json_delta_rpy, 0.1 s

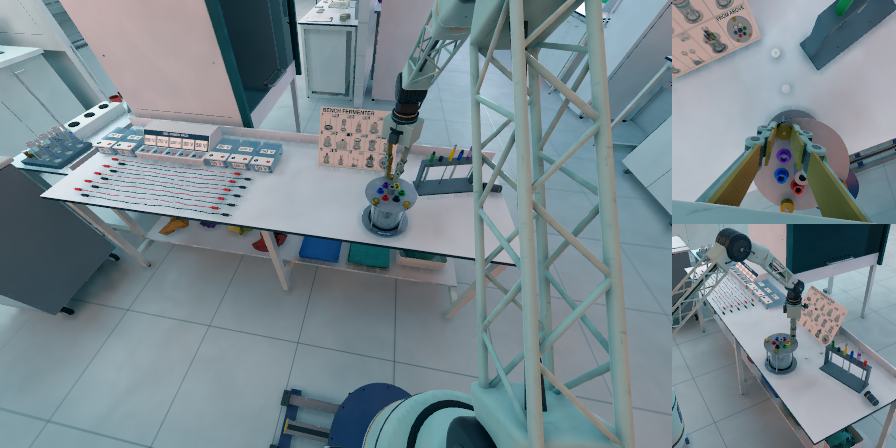R 900 135 203, 0 -1 -100, -49 -87 1, 29. Base. Camera 55 224 865, 62 11 -78, 18 -98 0

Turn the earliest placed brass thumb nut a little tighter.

{"arm": {"rotation": {"roll": 0.0, "pitch": 0.0, "yaw": -6.7}, "grip": 0.07}}
